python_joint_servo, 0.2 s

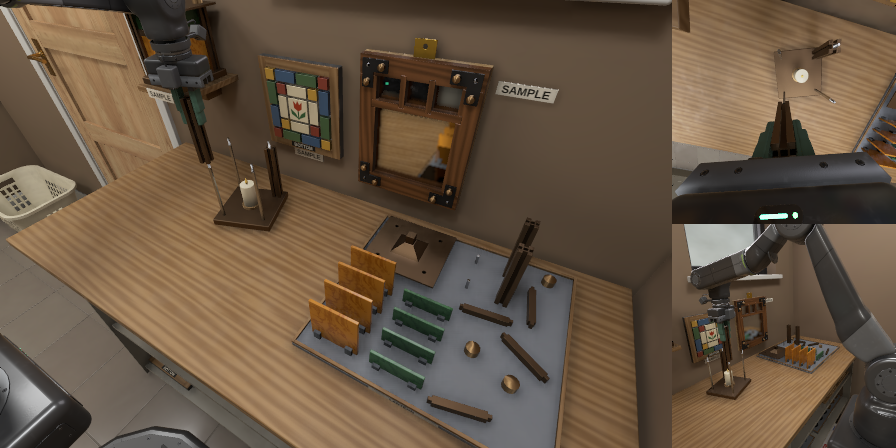R joints -12 40 63 0 77 -6, 640 54 291, 0 0 -100, 30 -95 0, 24. Torso joints 521. Base. Camera 188 -567 596, 64 39 -66, 50 -86 -3
arm.servo_j([-0.203, 0.695, 1.100, 0.005, 1.344, -0.107])
arm.gripper.move(0.024)
torso.move(0.521)
base.move(0.000, 0.000, 0.000)

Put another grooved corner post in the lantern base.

arm.servo_j([-0.204, 0.701, 1.107, 0.005, 1.333, -0.107])
arm.gripper.move(0.000)
